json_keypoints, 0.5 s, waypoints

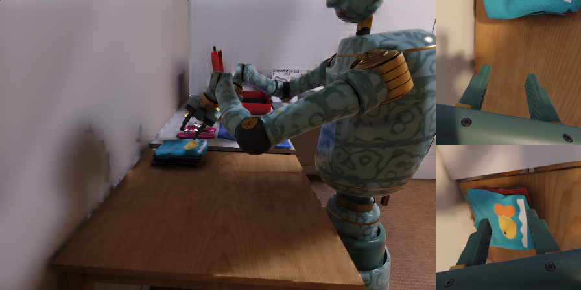R 571 -194 192, 51 10 -85, -84 -17 -52, 46. L 601 89 190, 55 -2 -84, -83 -6 -55, 45. Base. Camera 278 944 485, 23 -91 -35, -97 -25 2
{"right": {"points": [509.7, -206.7, 294.4, 598.6, -188.4, 209.3, 543.5, -199.8, 174.9]}, "left": {"points": [534.6, 91.5, 289.8, 573.5, 87.4, 171.8, 627.6, 91.0, 207.3]}, "base": [0.0, 0.0, 0.000]}

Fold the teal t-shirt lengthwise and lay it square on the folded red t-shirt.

{"right": {"points": [496.8, -194.7, 228.2, 580.8, -177.0, 141.8, 547.1, -183.9, 117.8]}, "left": {"points": [571.0, 101.9, 234.5, 626.8, 92.2, 126.6, 659.9, 90.1, 152.1]}}
